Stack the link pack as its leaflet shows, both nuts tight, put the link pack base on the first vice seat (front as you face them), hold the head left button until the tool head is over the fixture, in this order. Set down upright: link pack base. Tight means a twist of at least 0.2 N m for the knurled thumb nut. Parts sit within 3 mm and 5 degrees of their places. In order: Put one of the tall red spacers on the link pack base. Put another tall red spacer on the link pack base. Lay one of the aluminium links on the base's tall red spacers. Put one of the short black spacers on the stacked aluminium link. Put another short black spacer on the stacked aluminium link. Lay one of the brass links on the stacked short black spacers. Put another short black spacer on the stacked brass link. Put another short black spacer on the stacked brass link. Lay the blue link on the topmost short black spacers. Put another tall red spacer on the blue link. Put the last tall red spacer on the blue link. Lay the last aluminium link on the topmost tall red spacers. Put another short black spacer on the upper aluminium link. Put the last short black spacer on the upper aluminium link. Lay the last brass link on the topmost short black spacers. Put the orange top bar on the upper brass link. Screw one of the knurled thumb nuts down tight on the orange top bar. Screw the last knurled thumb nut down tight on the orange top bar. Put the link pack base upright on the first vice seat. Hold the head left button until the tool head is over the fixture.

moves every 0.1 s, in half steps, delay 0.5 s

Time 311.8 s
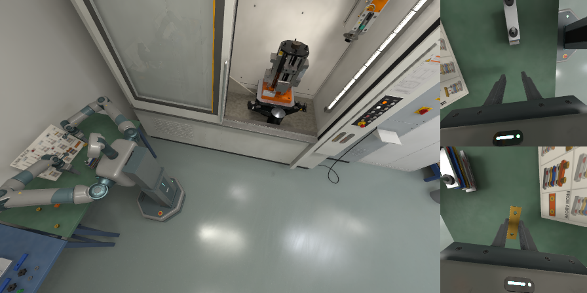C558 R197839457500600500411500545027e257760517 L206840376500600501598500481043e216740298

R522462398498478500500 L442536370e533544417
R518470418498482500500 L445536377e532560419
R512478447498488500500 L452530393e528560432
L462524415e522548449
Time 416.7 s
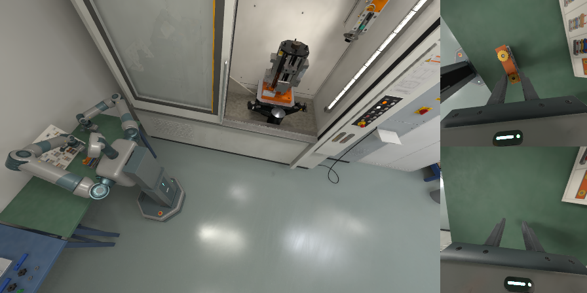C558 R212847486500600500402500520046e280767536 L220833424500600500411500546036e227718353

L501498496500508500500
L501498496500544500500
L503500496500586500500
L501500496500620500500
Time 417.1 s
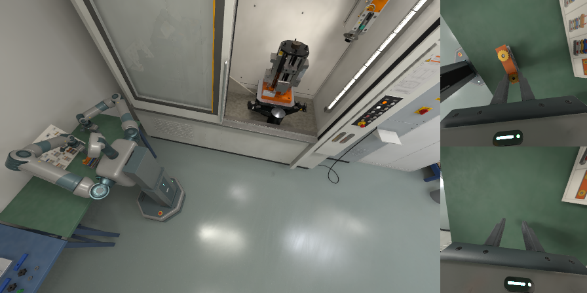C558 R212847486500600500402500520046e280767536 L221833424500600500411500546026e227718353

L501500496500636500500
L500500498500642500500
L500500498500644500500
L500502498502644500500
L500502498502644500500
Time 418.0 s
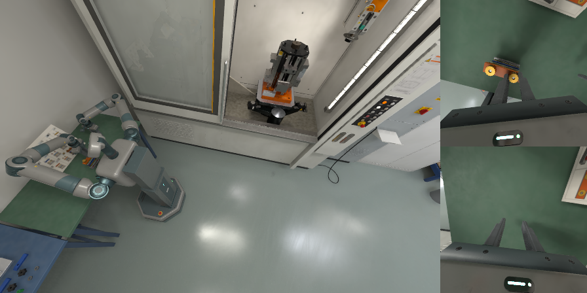C558 R212847486500600500402500520046e280767536 L221833424500600500496500600026e218730346

L502504498500644500500e482546490
L502504498500644500500
L502504498500644500500
L502506498500646500500e485542495
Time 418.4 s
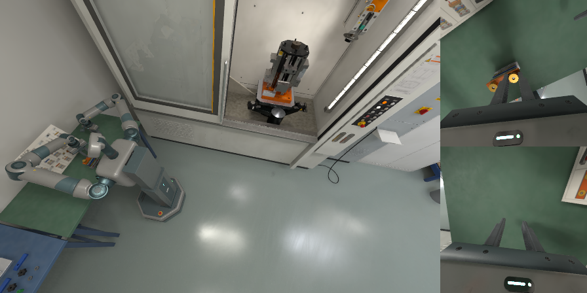C558 R212847486500600500402500520046e280767536 L221833424500600500568500573026e214738344

L502506498500646500500
L502506498500646500500
L502506498500644500500
L502506498500644500500e490536498
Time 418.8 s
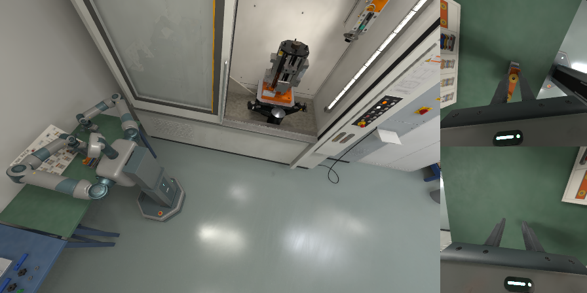C558 R212847486500600500402500520046e280767536 L221833424500600500600500503026e212744342

L502508498500644500500
L502508498500646500500
L502508498500646500500
L502508498500646500500e494532501
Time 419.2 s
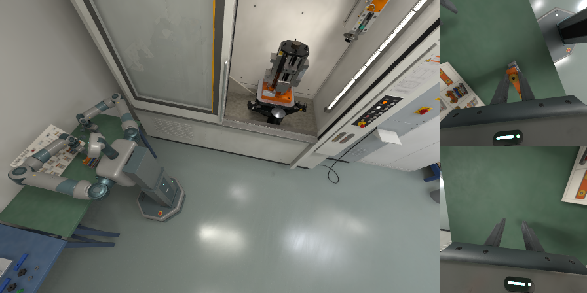C558 R212847486500600500402500520046e280767536 L220833424500600500572500431026e210750341

L503510496500644500500e494528499
L503510496500646500500
L503510496500646500500
L503508496500638500500
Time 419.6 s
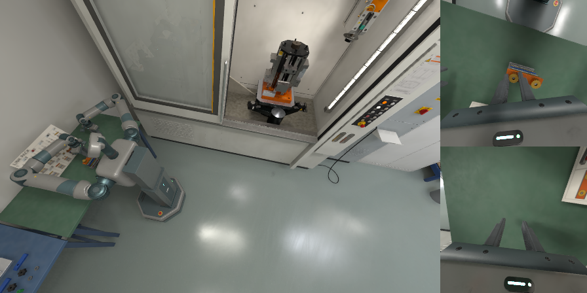C558 R212847486500600500402500520046e280767536 L220833424500600500501500400026e208754340

L503508496500600500500
L503508496500560500500
hold
hold
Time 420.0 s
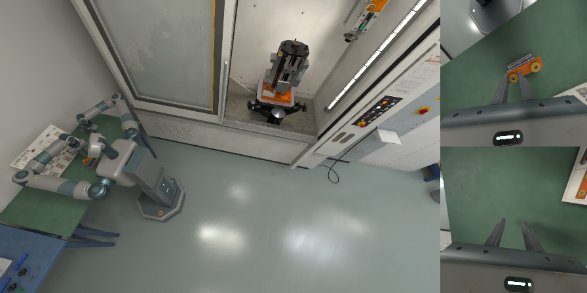C558 R212847486500600500402500520046e280767536 L220833424500600500430500429025e208758340

L503508496500504500500
hold
hold
hold
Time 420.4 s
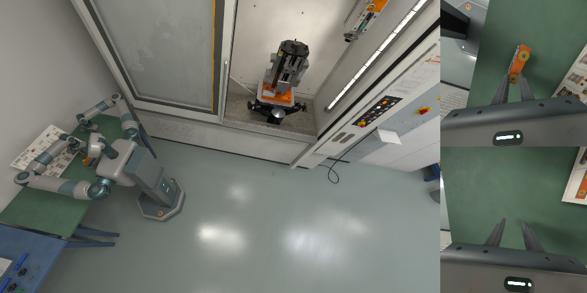C558 R212847486500600500402500520046e280767536 L221833424500600500404500473024e207760340

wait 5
L503508496500538500500
L503508496500570500500e498512500
L503508496500568500500
L503508496500546500500
hold
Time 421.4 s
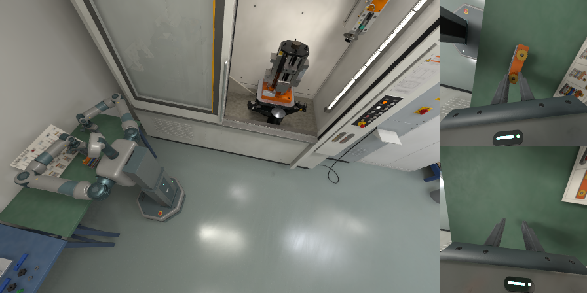C558 R212847486500600500402500520046e280767536 L221833424500600500403500476024e207760340

hold
L503508496500504500500
hold
L503508496500502500519
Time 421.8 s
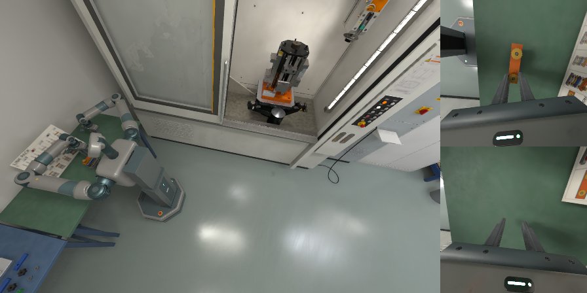C558 R212847486500600500402500520046e280767536 L221833424500600500400500504024e207761340

hold
hold
hold
hold
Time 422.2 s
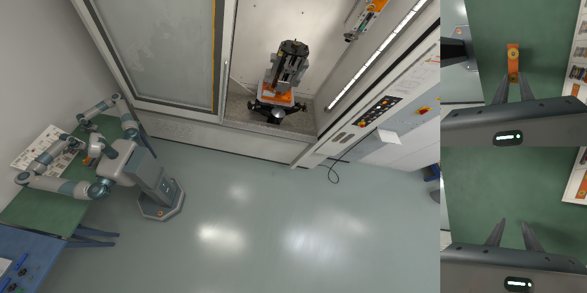C558 R212847486500600500402500520046e280767536 L221833424500600500400500509024e207761340

hold
hold
L500498498
hold
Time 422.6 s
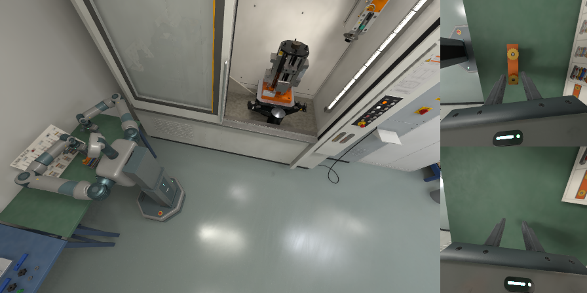C558 R212847486500600500402500520046e280767536 L220835424500600500400500510043e207762340

hold
hold
L502496498500458500500
L502492498500414500500
L502490498500380500500
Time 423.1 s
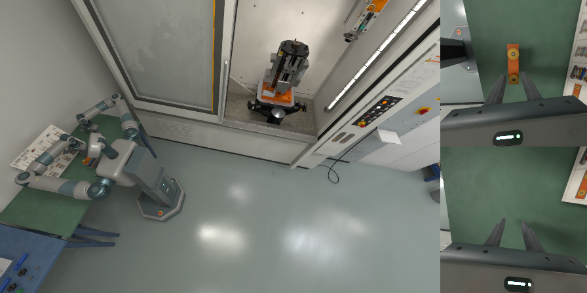C558 R212847486500600500402500520046e280767536 L221834424500600500401500510043e207762340

L502488498500368500500e504474499
L503488496500362500500
L501486496500360500500
L500486498500360500500
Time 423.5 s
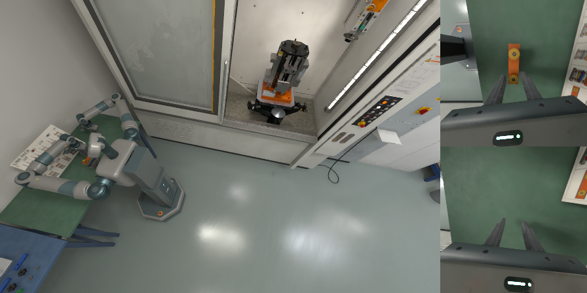C558 R212847486500600500402500520046e280767536 L221834424500600500400500492043e207761340

L500486498500360500500e506474501
L502488498500360500500e508468502
L503488496500360500500e508466500
L502486498502360500500e510466502
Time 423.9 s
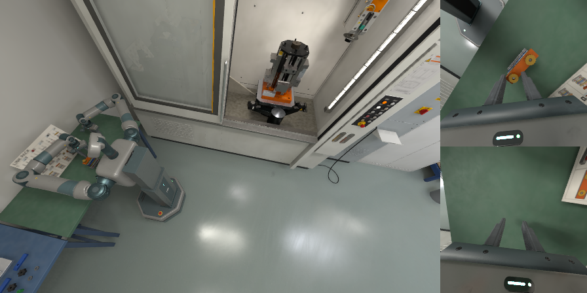C558 R212847486500600500402500520046e280767536 L221832424500600500431500427043e208757340

L503486496502360500500e510468502
L500486498502362500500e510466502
L501488496500362498500e511466504
L500486498500360498500
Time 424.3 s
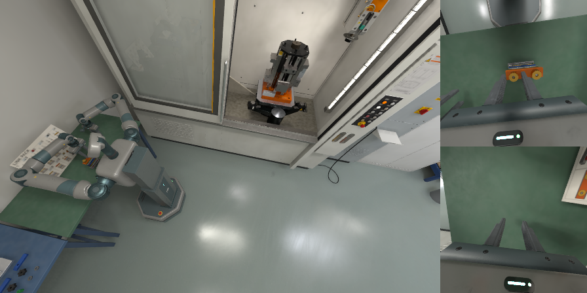C558 R212847486500600500402500520046e280767536 L221831424500600500501500400043e209751341

L502488498500360500500
L502486498500360500500
L503488496500360500500
L503486496500360500500e519456508
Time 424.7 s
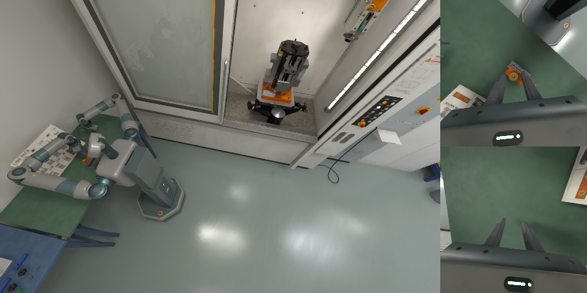C558 R212847486500600500402500520046e280767536 L221829424500600500570500429043e211745341

L502488498500360500500e522452511
L500486498500360500500e524450513
L500488498500368500500e524454513
L501490496500404500500
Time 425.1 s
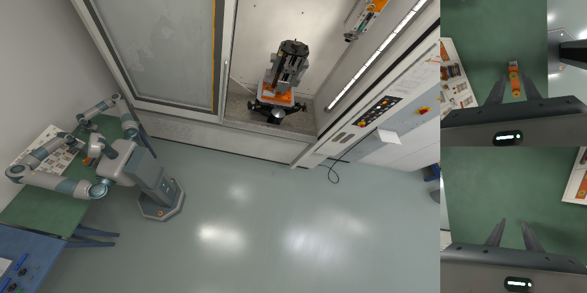C558 R212847486500600500402500520046e280767536 L220827424500600500600500498043e213739342

L502494498500444500500
L503496496
hold
hold
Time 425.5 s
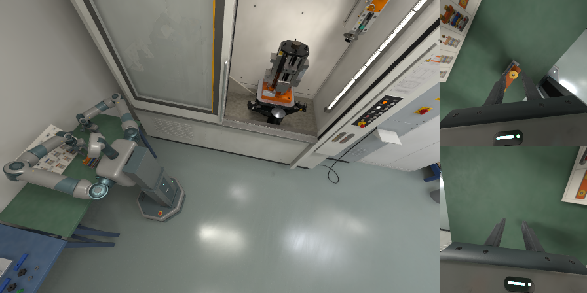C558 R212847486500600500402500520046e280767536 L221825424500600500574500567043e217731343

hold
R501466494496506509500 L501500494506494513540
R502434492490514518500 L498502491511490527540
R505400485485522526500e562474528 L498502487517484538540
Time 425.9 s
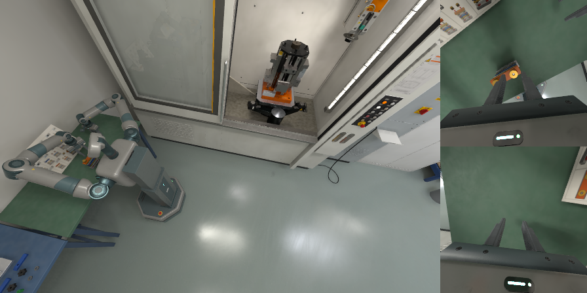C558 R212847486500600500402500520046e280767536 L220825424500600500555500583043e219728344

R514380478480526531500e575470531 L501500486518484542540
R520372473477528532500e583474533 L501500486518482542539
R522370470477530534460e586478531 L499502485519482540500
R525370468475530534460e584480527 L499502485519482540500
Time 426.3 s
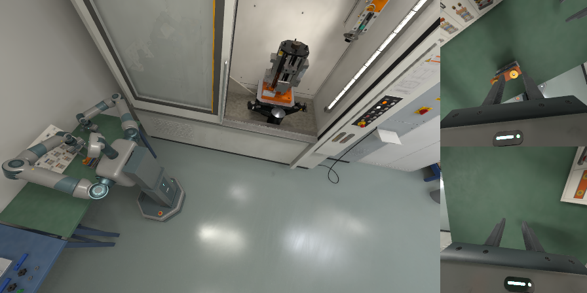C558 R212843486497600498403497522046e283766537 L220825424495600502553501585079e220726343

R525368468475530534472 L499500484519482540500
R529368467475530534500 L500500482519482540500
R529366467477530534500 L500498482519482540500
R529366469477530534500 L500498482518482542500e530494567
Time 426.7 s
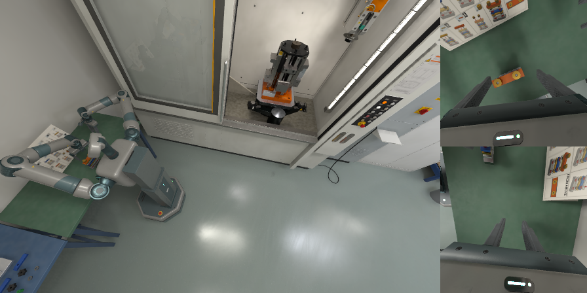C558 R214824483478597489409484538028e296761543 L220826422472595509544504590128e227715345

R529366469477530534500 L501498484518482542500
R528366471477530536500 L501496484518482542500e509526577
R530366471477530536500 L501494484519482540500e492546570
R530366471475530536500 L502494488515488529500e488544551
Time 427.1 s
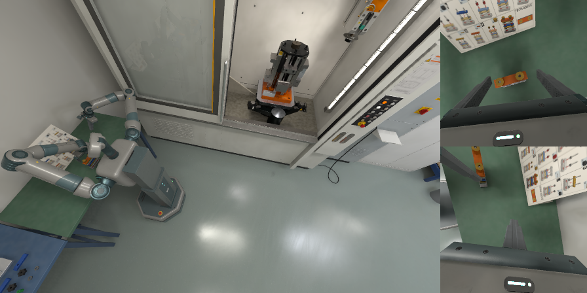C558 R218803478458589482421474555000e308759546 L219826419450585514534504594128e233710351

R529364469475530534500 L502496492
R531364469475530534500
R532362472477530534500e518464493
R532362474477530536500e516456489
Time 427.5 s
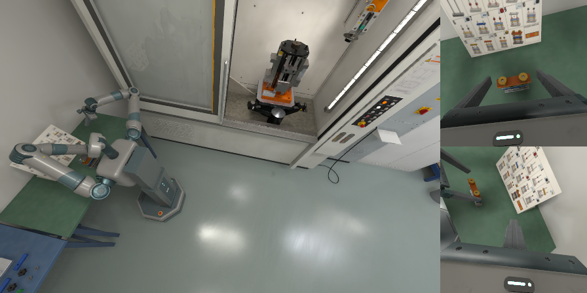C558 R222782474438576480437468571000e317756548 L219826417431570516524502597128e235713362

R534362474477530536500
R534362474477530536500
R534364474477530534500
R534362474477532534500
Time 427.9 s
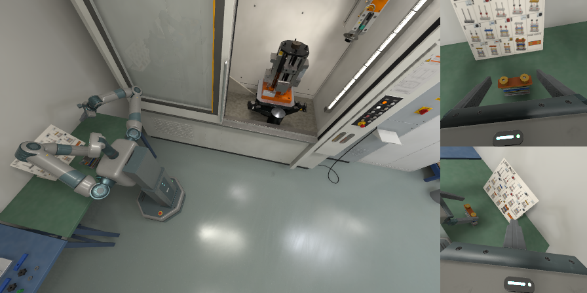C558 R227761470422560483457469584000e321752547 L219826416425564516521500598128e234716366

R535362476477532536500e488422467
R535362476477532536500e491416462
R537362477477530536500e492412456
R539362477477530536500e489410451
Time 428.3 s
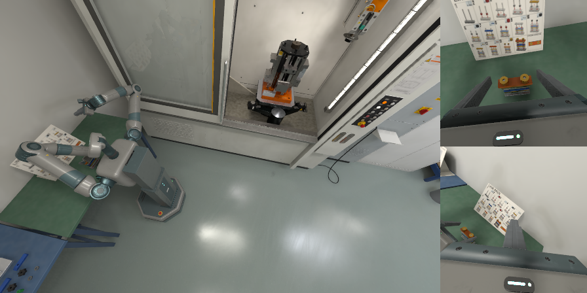C558 R232739466410542490477474594000e322743545 L219826416425564516521500598128e234716366

R537368477479530535500e488410447
R534382480482526531500e492420447
R530402483485522526500
R521436488488514518500
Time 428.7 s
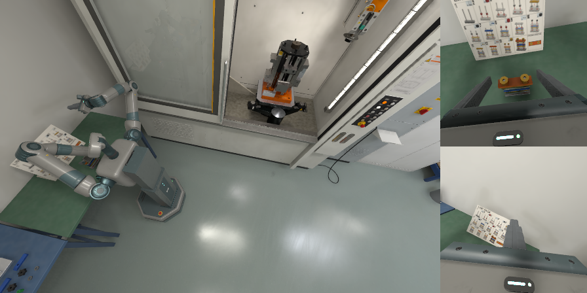C558 R237718463403524502498484599000e320730539 L219826416425564516521500598128e234716366

R514466493494508511500
hold
hold
R503496496
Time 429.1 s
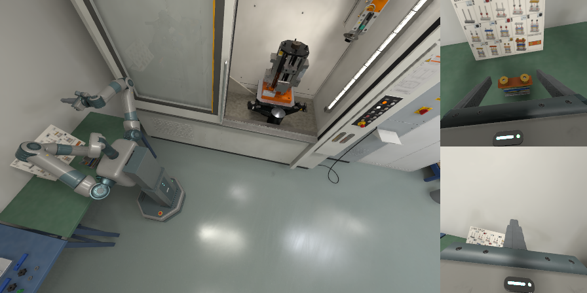C558 R242699460401509515514496599000e318716530 L219826416425564516521500598128e234716366

hold
hold
hold
hold
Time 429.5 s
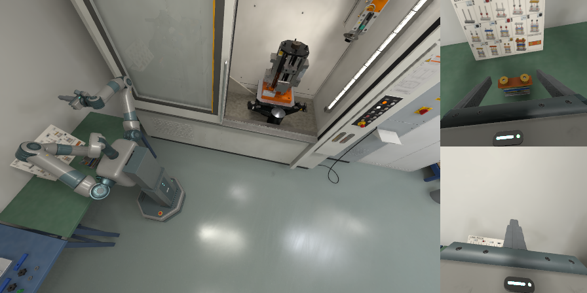C558 R244695460402505518518500598000e318714528 L219826416425564516521500598128e234716366

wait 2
L498522498e467544500
L496550499e437592498
L492582500e407646494
L490602500e402680489
L490612498e416684492
R503498496 L492614498
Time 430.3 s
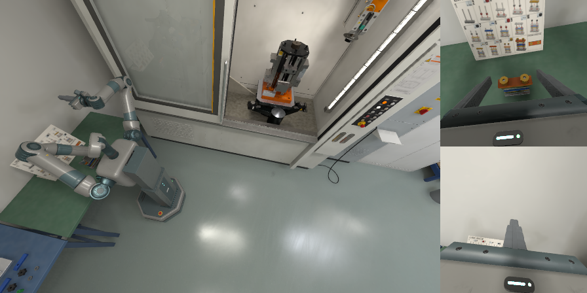C558 R244695460402505518518500598000e318713528 L219826416425564516521500598128e233717366

L496604499e462634505
L500590498e472624499
L502572498e479602494
L500552498e487572495
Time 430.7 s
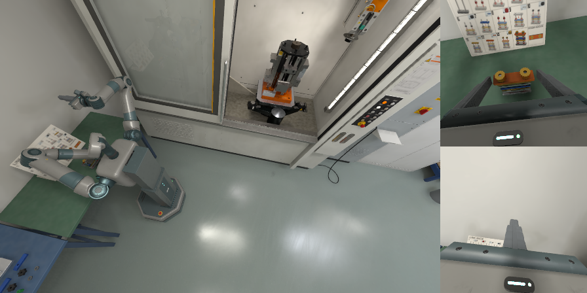C558 R243695460402505518518500598000e318713528 L217841417426565516521500598128e219741365

L500532498
hold
L502506498500502500500
hold
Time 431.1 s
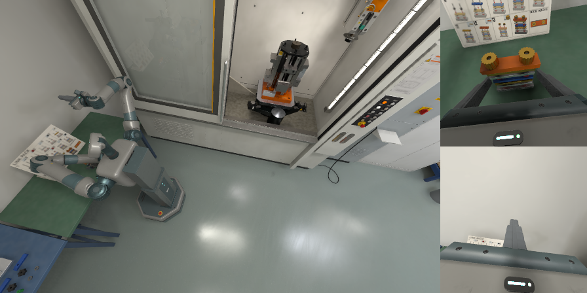C558 R244695460402505518518500598000e318714528 L217856417425564516521500598128e213762365

hold
L501498496500500500460
L500498498500500500460
L502498498500500500475
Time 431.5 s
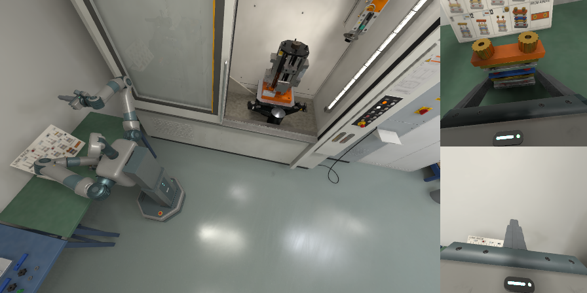C558 R244695460402505518518500598000e318713528 L216860417425564516521500598128e213767365

hold
hold
hold
L502482498
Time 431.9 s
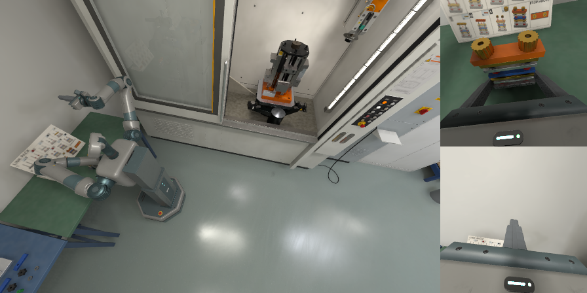C558 R244695460402505518518500598000e318713528 L216861417425564516522500598109e213767365

L502466498
L502440498e501452486
L501414496e507432485
L504388493e507416473
L503374486e510404461
L498360479e513392445
L493352472502498502500e517384432
L489346465e523380417
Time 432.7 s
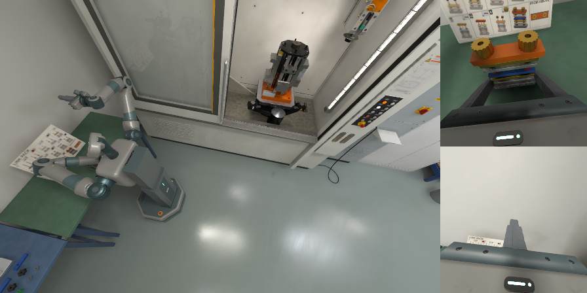C558 R243695460402505518518500598000e318713528 L216857417426566516522500598109e213761363

L489342461e527382405
L488342459e536384399
L488340459e543388394
L488342459e548396391
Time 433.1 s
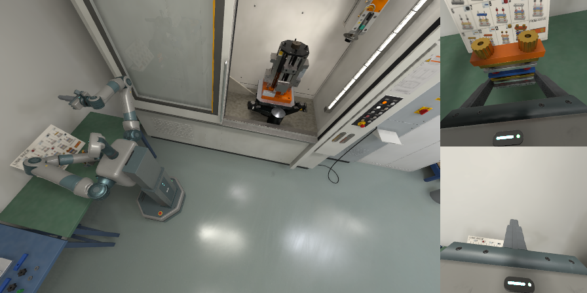C558 R244695460402504518518500598000e318713528 L216838415426565516522500598109e214746355

L488340459501498504500e550406390
L488342459e554416390
L488340459e558424391
L490340459e560434394
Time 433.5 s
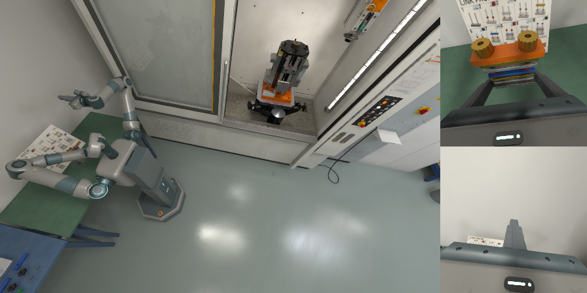C558 R243695460402505518518500598000e318714528 L214816409426566515521501598109e219727339

L490340459e559444397
L490342459504498503500e559452406
L490342459e558458414
L490344459e556464421
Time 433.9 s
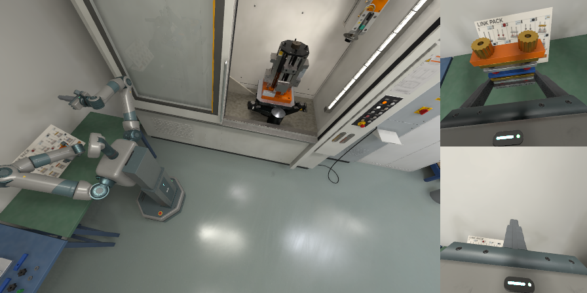C558 R243695460402505518518500598000e318714528 L211792403426565514520501598109e227713322

L490344459e552470431
L490350459e548474442
L491358462e544478454
L494372466e537482467
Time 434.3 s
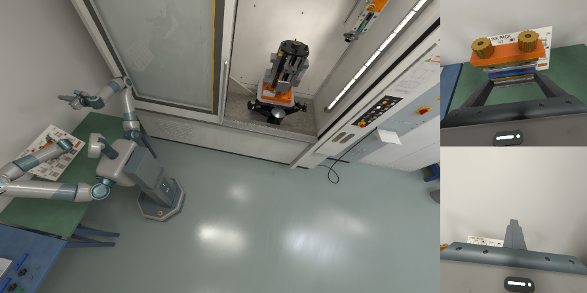C558 R243695460402505518518500598000e318714528 L209769397426565514519501598109e236705307

L496388471e531484476
L496406477501498504500e526486483
L498424481e518488489
L500448488e513492494
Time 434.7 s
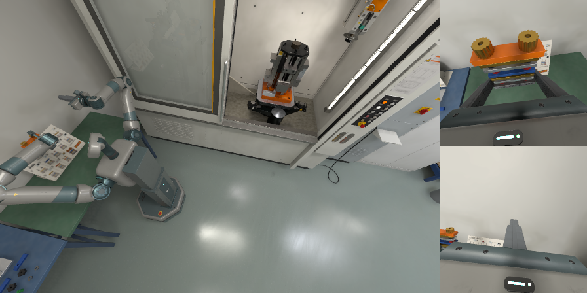C558 R243695460402505518518500598000e318714528 L207746391426566514519500598109e244700297

Le507496497
hold
hold
hold
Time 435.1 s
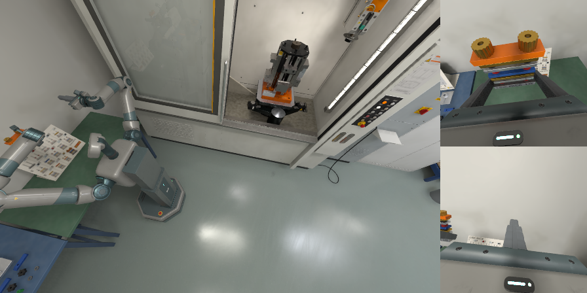C558 R243695460402505518518500598000e318714528 L205730387426565514519500598109e248698293

L507490497
hold
hold
hold
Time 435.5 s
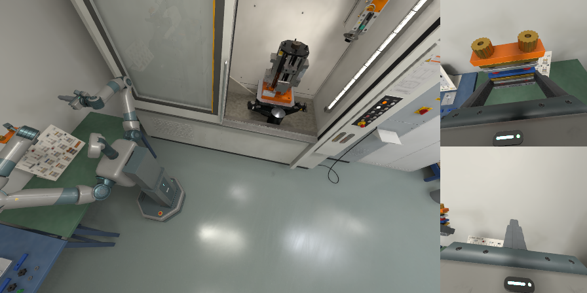C558 R243695460402505518518500598000e318714528 L205726386425565514518500598109e249698293

hold
L507490497
hold
L509490498
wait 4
B499499498
B496497494
B492494488
B488490480
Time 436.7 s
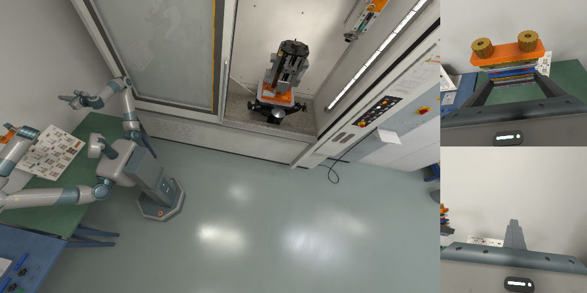C558 R243695460402505518518500598000e318714528 L205726386425565514518500598109e249698293

B483487473
B479484467
B475481461
B471478455
B467476449
